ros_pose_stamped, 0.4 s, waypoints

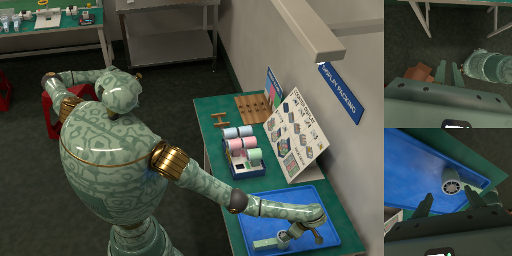R 274 -646 99, 4 30 -95, -99 12 0, 76. L 454 316 214, 22 -37 -90, -87 -50 0, 14. Base. Camera -567 -765 1489, 57 41 -71, 56 -83 -2
right_pose: {position: {x: 0.2743, y: -0.6460, z: 0.0988}, orientation: {x: -0.655, y: 0.739, z: 0.103, w: 0.116}}
right_gripper: {position: 0.0764}
left_pose: {position: {x: 0.4538, y: 0.3160, z: 0.2135}, orientation: {x: 0.845, y: -0.488, z: 0.191, w: 0.108}}
left_gripper: {position: 0.0138}
base: {forward: 0.0000, left: 0.0000, turn_left: 0.000}

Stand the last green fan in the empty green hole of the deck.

right_pose: {position: {x: 0.2666, y: -0.6389, z: 0.0735}, orientation: {x: -0.652, y: 0.742, z: 0.103, w: 0.116}}
right_gripper: {position: 0.0714}
base: {forward: 0.0001, left: 0.0000, turn_left: 0.000}
